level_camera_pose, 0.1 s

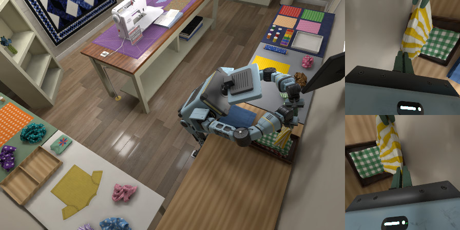R 740 1230 701, 53 85 -2, 73 -46 -50, 4. L 805 1232 803, 29 85 -43, -78 47 41, 3. Base. Camera 1576, -6 82 56, 100 8 0
R685808425553585498573454450004 L701808451529585457422547541003 B500500500

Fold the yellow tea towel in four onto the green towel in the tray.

R686808424553585498573453450006 L702809450529585457422548541000
